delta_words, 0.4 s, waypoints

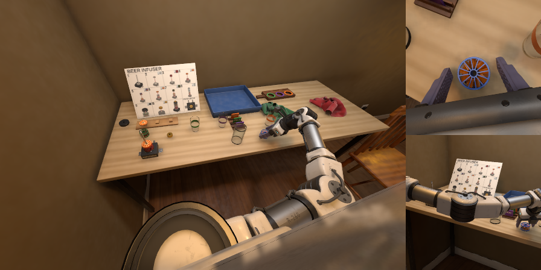R 359 580 526, -38 85 35, 68 0 74, 74. Camera 606, 0 75 66, 100 0 0

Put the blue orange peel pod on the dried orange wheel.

R down 7 tipaway 0 close 27
